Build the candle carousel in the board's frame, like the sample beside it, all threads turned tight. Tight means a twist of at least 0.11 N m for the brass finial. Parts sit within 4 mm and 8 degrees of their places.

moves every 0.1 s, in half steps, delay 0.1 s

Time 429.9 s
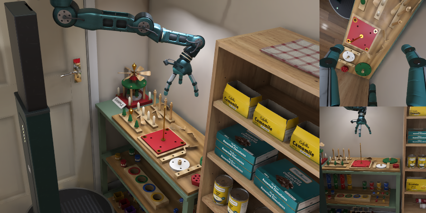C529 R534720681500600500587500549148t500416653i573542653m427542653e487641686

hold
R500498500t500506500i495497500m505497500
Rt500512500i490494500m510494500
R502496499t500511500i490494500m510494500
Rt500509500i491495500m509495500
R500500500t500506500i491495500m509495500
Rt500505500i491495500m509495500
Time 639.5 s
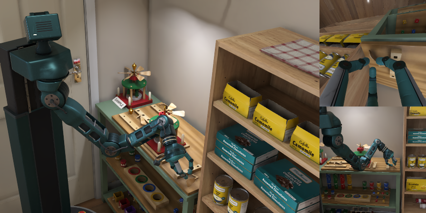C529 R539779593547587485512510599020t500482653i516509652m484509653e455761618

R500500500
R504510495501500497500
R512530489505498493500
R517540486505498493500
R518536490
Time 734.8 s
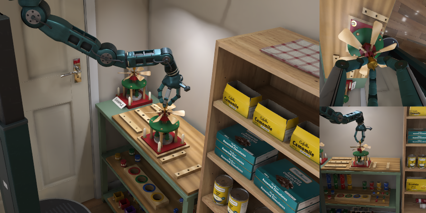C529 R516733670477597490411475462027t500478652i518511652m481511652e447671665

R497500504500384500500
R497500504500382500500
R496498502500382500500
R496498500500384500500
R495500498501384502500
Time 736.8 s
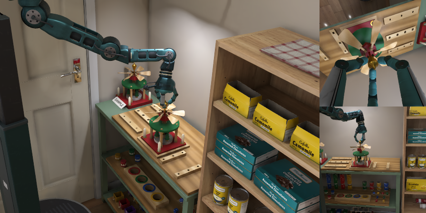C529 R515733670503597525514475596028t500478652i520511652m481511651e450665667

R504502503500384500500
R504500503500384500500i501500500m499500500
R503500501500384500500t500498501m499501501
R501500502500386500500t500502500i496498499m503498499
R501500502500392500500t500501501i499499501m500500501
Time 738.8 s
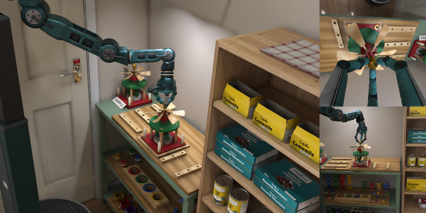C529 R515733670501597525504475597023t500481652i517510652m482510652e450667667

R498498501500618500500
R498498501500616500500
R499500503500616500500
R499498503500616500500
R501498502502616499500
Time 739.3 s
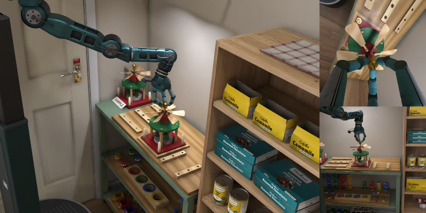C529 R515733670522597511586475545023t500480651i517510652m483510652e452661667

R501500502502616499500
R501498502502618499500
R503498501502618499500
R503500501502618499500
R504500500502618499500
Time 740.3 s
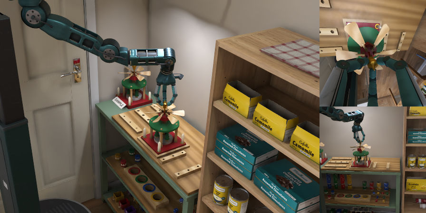C529 R515733670498597474497474403023t500480651i517510652m483510652e450666665

R505500497501618497500
R504500498501618497500
R503500496499618498500
R503500496499610498500
R504500498498570496500
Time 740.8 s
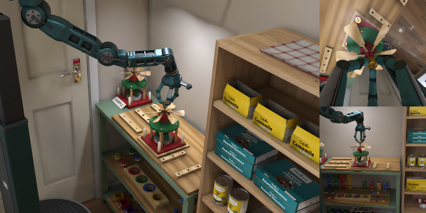C529 R515733670476596489415474455023t500480651i516509651m483510652e448670665

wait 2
Rt500505498i493496496m508495496
Rt500504498i494497497m507496497
Rt500501499i498499499m502499499
Rt500499500i501500500m499500500
Rt500499500
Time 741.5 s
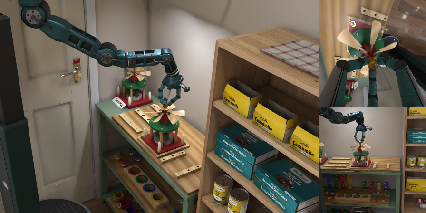C529 R516733670476597493407475474025t500479651i517510652m481511652e447671665

R500500500500494500500
R498500501500460500500t500499500i501500500m499500500
R496500502500420500500t500498501
R497500504500400500500t500499501i502501501
R497500504501404502500t500498501i499499501m502499501
R499498503500436500500i497498500m503498500
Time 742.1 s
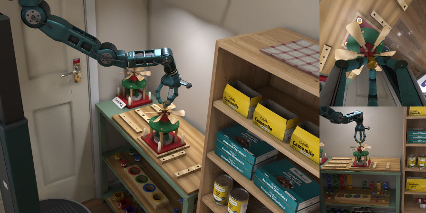C529 R515733670482597482429475435028t500477652i518511652m480511652e447670665

Ri496498500m504498500
Ri498499500m505497500
Rt500503499i497498498m503498498
Rt500507498i493496496m507496496
Rt500510497i489493494m511494494
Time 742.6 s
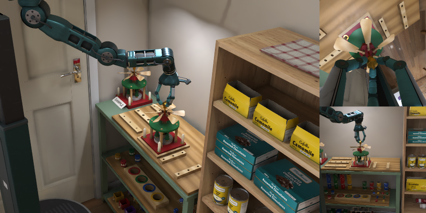C529 R515733670487597478450475417025t500477652i517510653m483510653e448669665

Rt500508497
R500498500500506500500
R502498499500542500500t500506497
R503500496500580500500
R503500496500600500500
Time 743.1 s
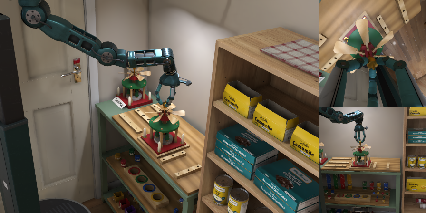C529 R515733670483597481435474429023t500479652i516509652m483510652e448670665

R502500499500598500500
R503500501499562498500
R503500501499526498500i492496496
R501500502
R501500502500500500500
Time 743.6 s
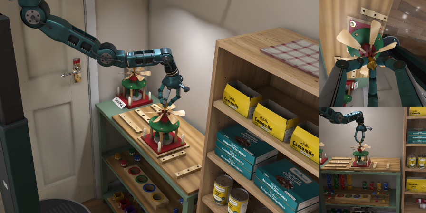C529 R515733670476597493407475474023t500479651i515509652m483510653e447671665

Ri491496496m512493494
Rt500505498i493497497m509495495
Rt500502499i498499499m503498498
Rt500499500i501500500m499500500
Rt500498500i501501500
Rt500498500i501501500m499501500
hold
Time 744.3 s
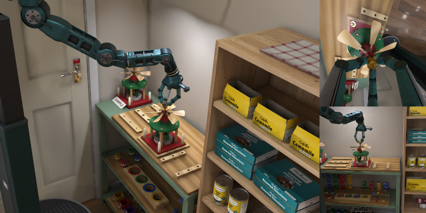C529 R516733670476597493407475474026t500477651i517510652m481511653e447671665

R500500500500494500500
R498500501503468494500t500501500
R496500500508442485500
R493500499512426480500
R495500498515422481500t500500501i502501500
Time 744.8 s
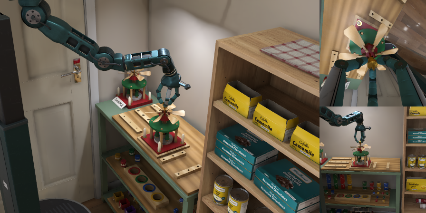C529 R515733670485598491416483448027t500477651i518510652m480511653e444675664

R496500497518422483500
R499502498517428486500t500501501i498499501m503498500
R501502497511454492500t500504500i497498500m505497499
Rt500505500i496498500m505497500
Rt500501500i495497500m501500500
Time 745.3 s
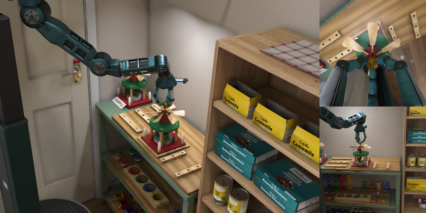C529 R515733670500600500456500410025t500478653i517510653m482510653e441679657

Rt500504498i495497498m506496497
Rt500511495i487492493m515492492
Rt500513494i484491491m517490491
Rm516491491
hold
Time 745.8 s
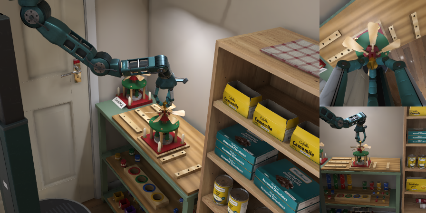C529 R515733670500600500456500410021t500480652i516509653m484509652e441679657

hold
R500498500500522500500
R500498500500544500500
R498498501500554500500t500513494i484491491m516490491
R498500501500554500500t500514493i482490489m519489489
R498500501500556500500t500516492i481489487m521488487
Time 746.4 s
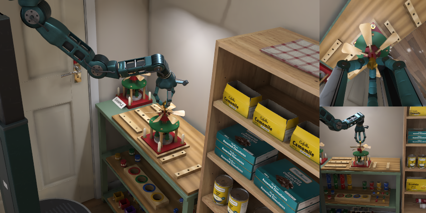C529 R515733670500600500432500427021t500480652i515509652m484509652e438683658

R498498501500552500500t500517492i480488487
R501498502500534500500
hold
hold
hold
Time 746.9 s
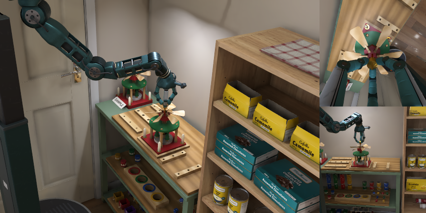C529 R515733670499600500413499450021t500480652i515509652m484509652e435686661

hold
R500498500499518498500
R500498500499530498500
R498498501500524500500
R500498500
hold
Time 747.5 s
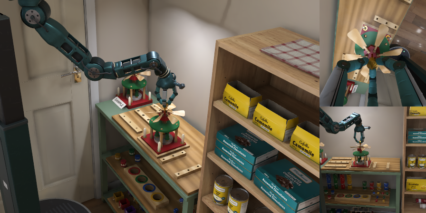C529 R515733670500600500408500462021t500480652i515509652m484509652e434687662

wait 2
Rt500514494i484490491m516490491
Rt500505498i494496497m506496497
Rt500499500i501500500m499500500
R500500500t500499500
Rt500499500i501501500m499501500
Rt500498500i502501500m499501500
Rt500495500i505503500m496502500
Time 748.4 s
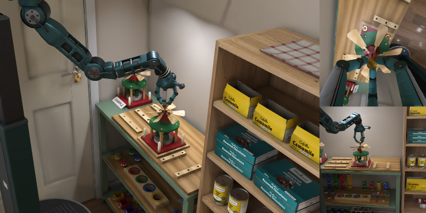C529 R515733670500600500407500463025t500478653i517510652m482510653e434687662

Ri505503500m495503500
Rt500498500m496502500
hold
R500498500
R500486500
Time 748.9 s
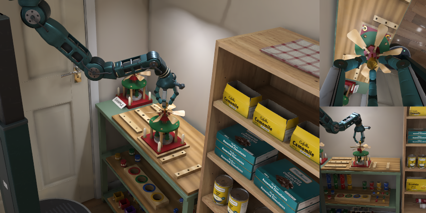C529 R515733670500600500407500463036t500473653i522513652m477513653e434687662

R498468501t500498500i502501500m498501500
R496446500500502500500t500496500i504502500m496502500
R489428501
R474412498
R458406498t500499500
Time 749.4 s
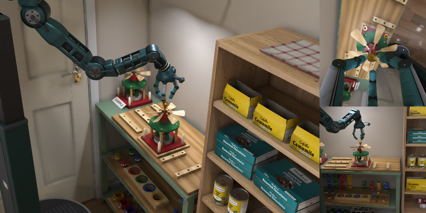C529 R514723670500600500407500464042t500470653i525515652m474515653e435686662

R455418497
R462440498
R479468500
hold
hold
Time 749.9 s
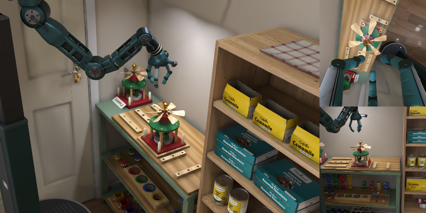C529 R505705669500600500407500464044t500469653i526515652m474515653e435686662

R500500500
hold
hold
hold
hold
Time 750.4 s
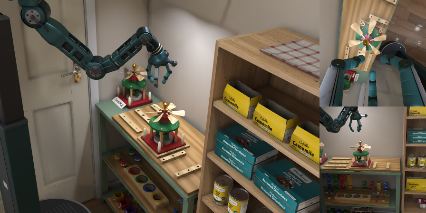C529 R505705669500600500407500464044t500469653i526515652m474515653e435686662

hold
hold
hold
hold
hold
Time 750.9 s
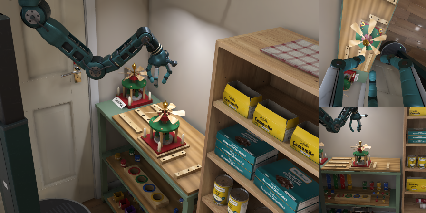C529 R505705669500600500407500464044t500469653i526515652m474515653e435686662

hold
hold
hold
hold
hold
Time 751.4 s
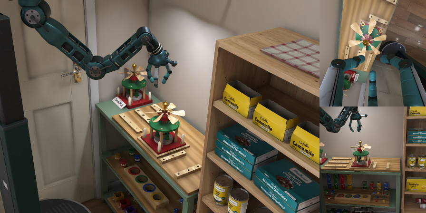C529 R505705669500600500407500464044t500469653i526515652m474515653e435686662

done
